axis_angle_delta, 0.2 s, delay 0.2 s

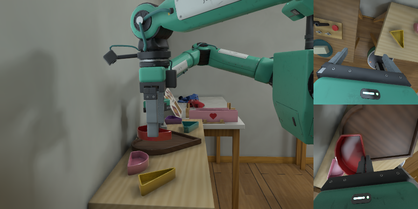R 624 -108 101, 0 0 -100, -68 -73 0, 4. L 558 435 247, 0 0 -100, 0 -100 0, 110. Base. Camera 486 992 376, 12 -98 -15, -99 -12 -3

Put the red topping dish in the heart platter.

right position: 2.1 -3.7 -0.9; rotation: 0.00 -0.01 -1.00 32.2; gripper: 0.0
left position: 0.0 0.0 0.0
base: 0.0 0.0 0.0
